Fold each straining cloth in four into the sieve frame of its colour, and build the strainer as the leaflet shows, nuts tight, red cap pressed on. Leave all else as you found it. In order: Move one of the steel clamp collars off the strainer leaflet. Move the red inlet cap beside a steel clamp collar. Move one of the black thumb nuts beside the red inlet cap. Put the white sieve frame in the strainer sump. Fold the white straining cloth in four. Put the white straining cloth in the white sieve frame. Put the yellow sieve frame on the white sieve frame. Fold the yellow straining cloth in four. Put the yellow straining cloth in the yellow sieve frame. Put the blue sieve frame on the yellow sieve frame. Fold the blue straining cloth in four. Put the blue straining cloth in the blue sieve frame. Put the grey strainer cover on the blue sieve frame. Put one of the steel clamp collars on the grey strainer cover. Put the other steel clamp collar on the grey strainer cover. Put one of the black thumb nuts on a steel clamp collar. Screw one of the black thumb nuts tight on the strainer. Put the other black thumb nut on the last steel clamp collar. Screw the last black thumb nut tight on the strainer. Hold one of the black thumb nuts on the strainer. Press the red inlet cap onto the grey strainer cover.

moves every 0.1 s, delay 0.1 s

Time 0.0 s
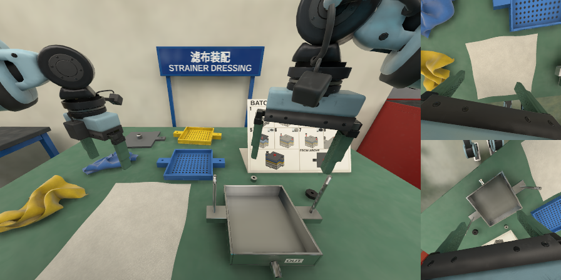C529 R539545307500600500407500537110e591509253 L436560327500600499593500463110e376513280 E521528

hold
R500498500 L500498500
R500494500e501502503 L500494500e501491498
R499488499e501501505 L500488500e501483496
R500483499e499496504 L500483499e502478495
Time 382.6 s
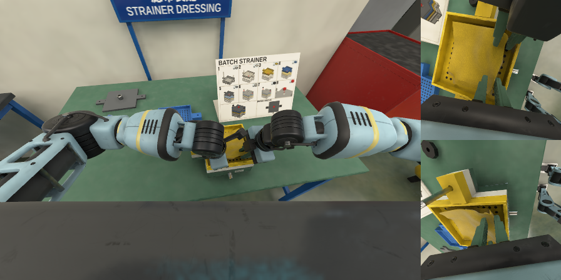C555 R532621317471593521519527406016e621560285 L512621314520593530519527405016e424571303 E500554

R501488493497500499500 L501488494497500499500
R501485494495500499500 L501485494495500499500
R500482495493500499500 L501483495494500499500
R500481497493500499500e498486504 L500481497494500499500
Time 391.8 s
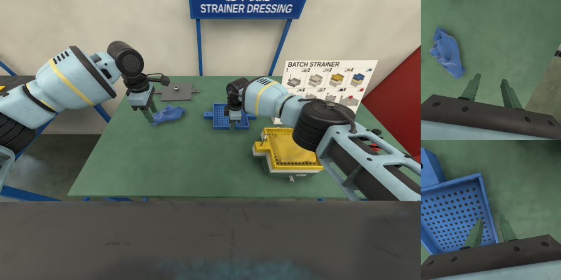C555 R529644370500600500499500400035e565568306 L445605350500600500500500400045e393557294 E500554

R500508500
hold
R500501500
hold
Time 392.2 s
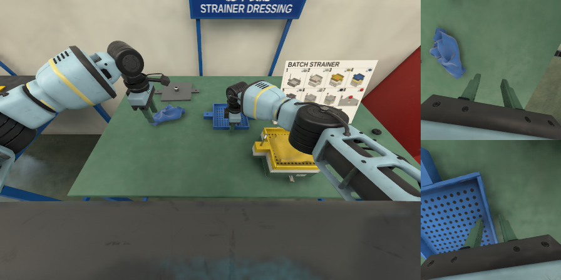C555 R529646370500600500499500400035e564569305 L445605350500600500500500400045e393557294 E500554

hold
R500500500500500500465
hold
hold
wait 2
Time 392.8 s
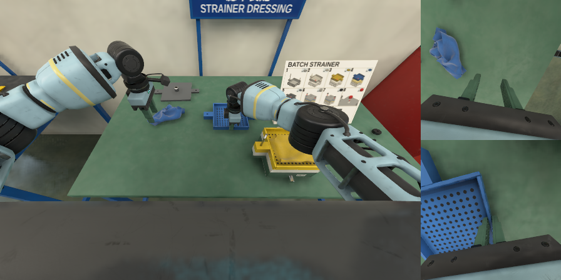C555 R529646370500600500499500400005e564569305 L445605350500600500500500400045e393557294 E500554

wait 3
R500495500
R500488500
R500479501
R499473500
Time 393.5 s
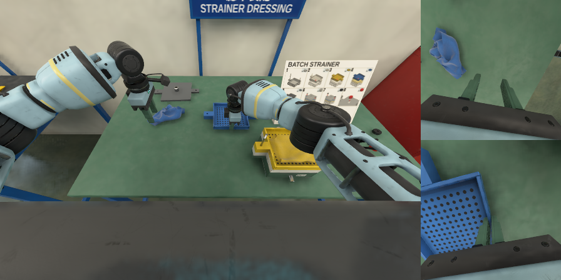C555 R529644370500600499499499400006e565568305 L445605350500600500500500400045e393557294 E500554

R498467497
R498464494
R497464491
R495465489
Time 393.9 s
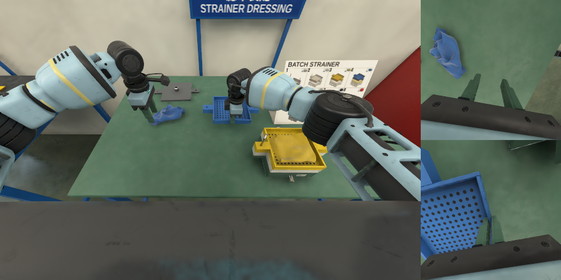C555 R529631369500600500499500400006e572561307 L445605350500600500500500400045e393557294 E500554

R494465488
R495466488 L500500500
R496470489
R497476491
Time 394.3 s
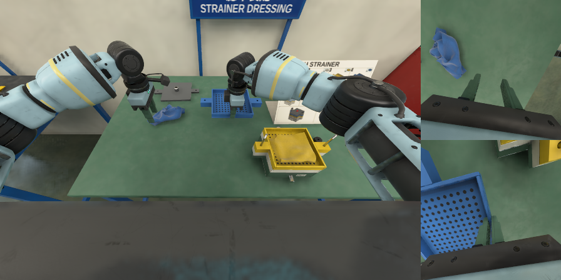C555 R526614363500600500499500400006e579552307 L445605350500600500500500400045e393557294 E500554

R497483494e505488500
R498489496e503491500
R499494498
hold
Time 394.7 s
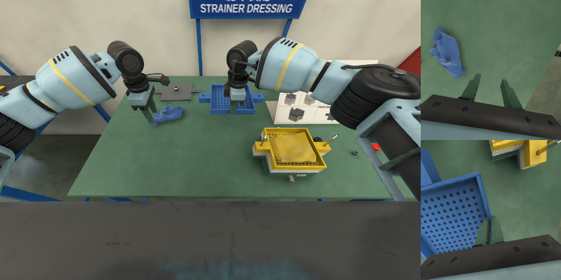C555 R525608360500600499499499400006e580548307 L445605350500600500500500400045e393557294 E500554

hold
hold
R501497500502497500500
R503494499502494500500
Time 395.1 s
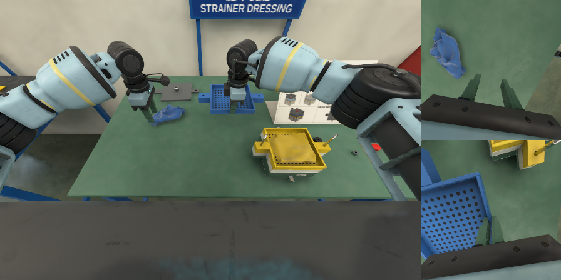C555 R525608360500600499500499400006e580548307 L445605350500600500500500400045e393557294 E500554

R504491497501491500500
R505489496501489500500
R507487495501487500500
R509485495501485500500
